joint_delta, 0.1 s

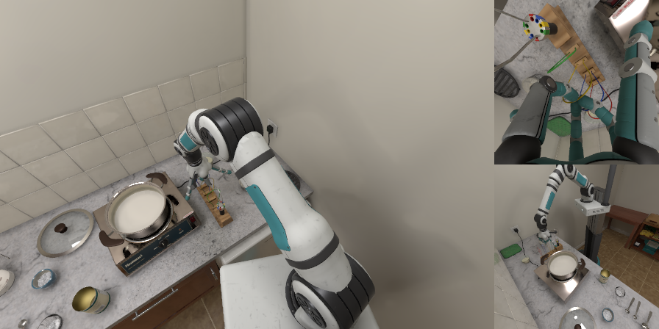R joints -29 52 87 -11 43 14, 594 255 183, 3 -13 -99, 92 39 -2, 3, tips 0 -9 133, 106 -34 135, 7 7 133, -7 7 133, -106 -34 135. Torso joints 972. Base. Camera 18 176 1001, 61 -11 -79, -18 -98 0

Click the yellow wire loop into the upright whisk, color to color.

R500452509508541506497t500501499i504499496m498499499r502499499l496499496 B500500500
